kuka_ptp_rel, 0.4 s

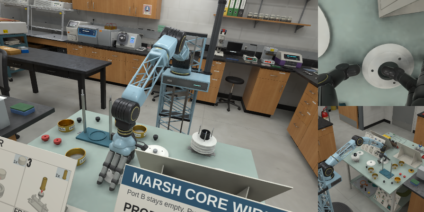R joints 1 65 -10 61 11 55 -2, 924 -92 7, 0 0 -100, 99 -17 0, 47, tips 0 -36 158, 30 123 159, 0 34 160, -30 119 162. Torso joints 518. Base. Camera 1526 151 619, -89 -17 -43, -24 96 11

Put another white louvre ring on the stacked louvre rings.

GRIP(42.8)
SET_thumb({thumb_x 0.0, thumb_y 2.9, thumb_z -0.4})
SET_middle({middle_x 0.0, middle_y -4.1, middle_z -0.1})
SET_ring({ring_x 0.0, ring_y 1.5, ring_z -1.9})
